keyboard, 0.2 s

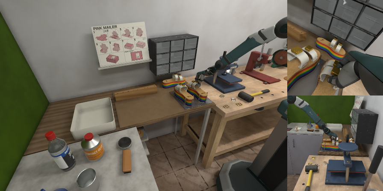R 411 558 1010, -30 95 -8, -29 -1 96, 3, tips 16 34 124, 16 59 125, 7 44 65. Base. Camera 1581, -3 54 84, 100 6 0

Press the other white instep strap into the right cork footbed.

> r9 z13 thumb 0 -10 1 index 0 10 1 middle 0 0 2
